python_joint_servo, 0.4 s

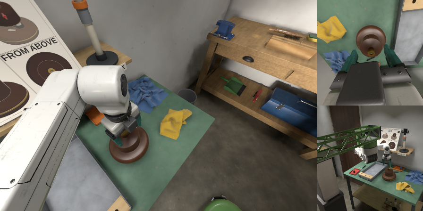R joints -74 82 94 113 -81 -89 128, 706 109 233, 1 0 -100, -22 98 0, 80. Torso joints 521. Base. Head -40 53. Camera 499 148 633, 46 -38 -80, -64 -77 0
arm.servo_j([-1.285, 1.423, 1.638, 1.973, -1.406, -1.560, 2.228])
arm.gripper.move(0.080)
torso.move(0.521)
base.move(0.000, 0.000, 0.000)
head.move(-0.699, 0.931)

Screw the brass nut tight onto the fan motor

arm.servo_j([-1.347, 1.415, 1.600, 2.101, -1.422, -1.619, 2.169])
